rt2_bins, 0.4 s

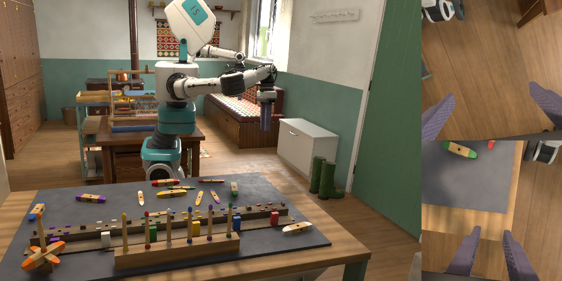R 444 -276 242, 2 -13 -99, -12 98 -13, 39. L 440 419 258, 0 0 -100, 0 100 0, 128. Base. Camera 46 -1655 630, 10 95 -31, 99 -10 3

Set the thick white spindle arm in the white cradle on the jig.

0 129 41 102 116 126 138 178 128 128 128 128 128 128 0 128 128 128
